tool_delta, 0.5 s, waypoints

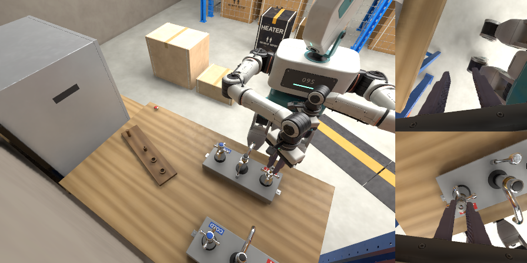R 279 708 383, 1 100 0, -46 0 89, 21. L 450 775 591, 0 100 0, -3 0 100, 45. Base. Camera 870, -2 78 63, 100 3 0

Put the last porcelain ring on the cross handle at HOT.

R500501512500500500490 L500500500 B500500500
